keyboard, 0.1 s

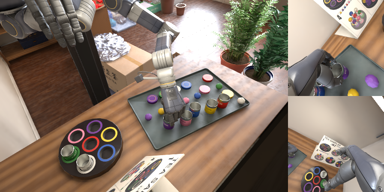R -174 155 364, 0 100 0, 49 0 -87, 96, tips 15 -12 123, 21 106 124, 4 106 125, -13 107 122, -28 104 102. L 58 571 405, 1 100 -3, -27 3 96, 27, tips 15 -17 124, 15 -73 125, 6 -43 73, -10 -40 66, -21 -39 59. Base. Camera 624, -5 73 69, 100 8 0

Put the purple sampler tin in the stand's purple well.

L> a5 r12 s1 x16 middle 0 0 -1 little 1 0 -1
